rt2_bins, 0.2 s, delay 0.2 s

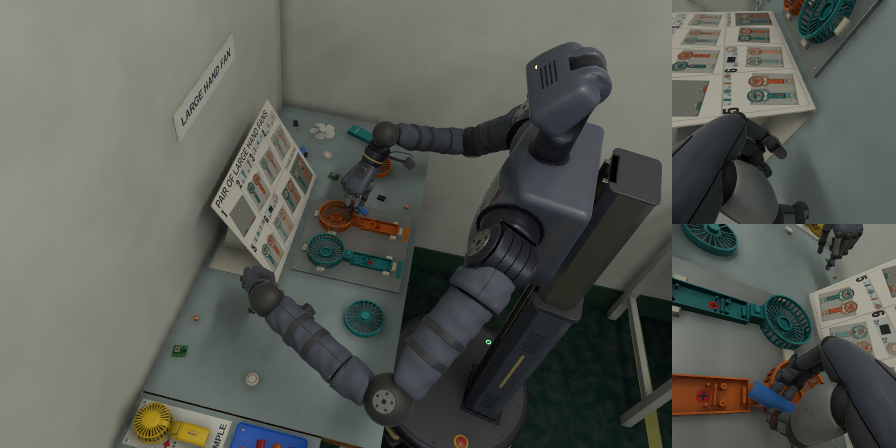R 446 -85 66, 0 0 -100, 31 95 0, 13, tips 15 32 124, 23 60 126, 6 60 125, -10 42 56, -22 42 51. L 560 312 67, 37 9 -92, -31 95 -4, 32, tips 15 -14 124, 15 -79 125, 6 -43 74, -10 -40 66, -22 -39 59. Base. Camera 159 880 1169, 22 -61 -76, -91 -40 6

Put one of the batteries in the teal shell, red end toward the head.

0 101 156 128 128 127 156 255 128 128 128 128 128 128 128 128 128 128 128 128 128 128 128 141 162 127 130 119 131 169 128 128 128 128 128 128 128 128 128 128 128 128 128 128 128 128 128 128
